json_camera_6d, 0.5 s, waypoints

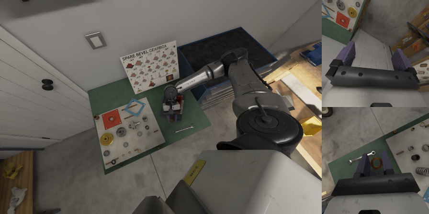R 67 77 658, 8 93 35, -99 10 -5, 31. L -508 191 133, 0 37 93, -68 68 -28, 94. Base. Head -47 68. Camera 1627, 0 -37 -93
{"right": {"position": [0.067, 0.077, 0.658], "rotation": [0.078, 0.340, -0.937, -0.994, 0.102, -0.046], "gripper": 0.031}, "left": {"position": [-0.508, 0.191, 0.133], "rotation": [0.737, 0.627, -0.252, -0.676, 0.684, -0.275], "gripper": 0.094}, "base": [0.000, 0.000, 0.000], "head": [-0.829, 1.187]}

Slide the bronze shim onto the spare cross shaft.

{"right": {"position": [0.092, -0.096, 0.619], "rotation": [0.034, 0.345, -0.938, -0.999, 0.040, -0.021], "gripper": 0.021}, "left": {"position": [-0.507, 0.191, 0.133], "rotation": [0.737, 0.627, -0.252, -0.676, 0.684, -0.276], "gripper": 0.094}, "base": [0.000, 0.000, 0.000], "head": [-0.828, 1.187]}
